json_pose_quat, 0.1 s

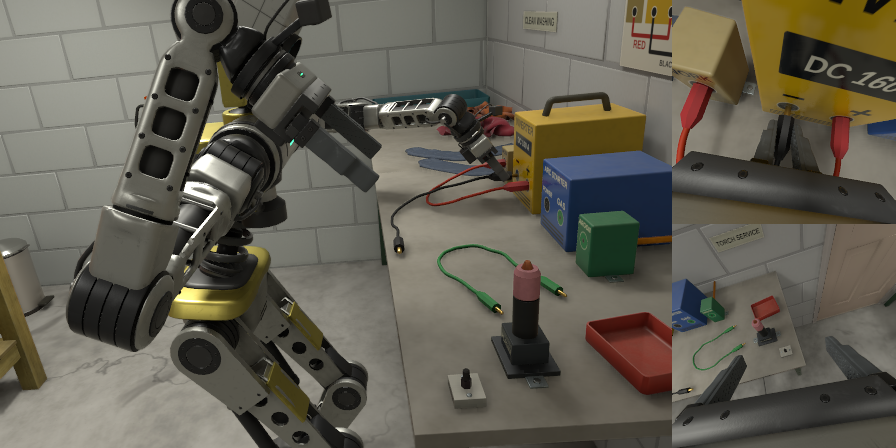R 273 -420 332, 71 0 -71, 0 -100 0, 110. L 556 332 67, 59 5 -81, 8 -100 0, 20. Base. Camera 308 -963 480, -13 92 -37, 99 10 -10
{"right": {"position": [0.273, -0.420, 0.332], "rotation": [0.001, 0.924, 0.000, 0.383], "gripper": 0.110}, "left": {"position": [0.556, 0.332, 0.067], "rotation": [0.013, -0.950, -0.039, -0.310], "gripper": 0.020}, "base": [0.000, 0.000, 0.000]}

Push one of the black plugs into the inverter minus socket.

{"left": {"position": [0.569, 0.333, 0.067], "gripper": 0.000}}
